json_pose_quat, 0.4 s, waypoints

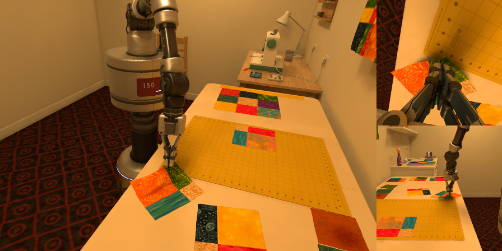R 596 -96 802, 20 -14 -97, 57 82 0, 1. Camera 1199 -369 1305, -76 43 -48, 46 88 5
{"arm": {"position": [0.596, -0.096, 0.802], "rotation": [0.116, 0.298, 0.947, -0.036], "gripper": 0.001}}

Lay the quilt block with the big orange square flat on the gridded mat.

{"arm": {"position": [0.560, 0.037, 0.802], "rotation": [0.100, 0.524, 0.843, -0.064]}}
